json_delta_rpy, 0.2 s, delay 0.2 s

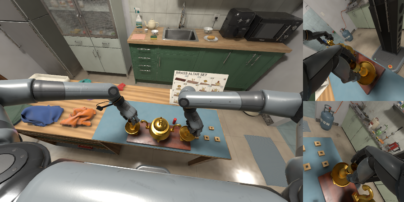R 382 -197 208, 0 1 -100, -84 -54 -1, 42, tips 17 18 124, 26 76 125, 6 76 124, -13 40 66. L 387 169 207, -1 0 -100, 38 92 0, 42, tips 17 -18 124, 26 -76 125, 6 -76 124, -13 -41 66. Base. Camera 124 9 771, 60 7 -80, 11 -99 0

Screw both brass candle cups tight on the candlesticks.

{"right": {"position": {"x": 0.3, "y": 0.4, "z": 0.0}, "rotation": {"roll": -0.1, "pitch": 0.0, "yaw": 5.2}, "grip": 0.26, "thumb": {"thumb_x": 0.0, "thumb_y": 2.9, "thumb_z": 0.0}, "index": {"index_x": -0.5, "index_y": -6.1, "index_z": -0.9}, "middle": {"middle_x": 0.0, "middle_y": -4.2, "middle_z": 0.0}}, "left": {"position": {"x": 0.0, "y": -0.3, "z": 0.6}, "rotation": {"roll": -0.2, "pitch": 0.4, "yaw": 5.3}, "grip": 0.28, "thumb": {"thumb_x": 0.1, "thumb_y": -2.9, "thumb_z": 0.0}, "index": {"index_x": -0.2, "index_y": 2.3, "index_z": 0.0}, "middle": {"middle_x": 0.0, "middle_y": 3.3, "middle_z": 0.0}}}
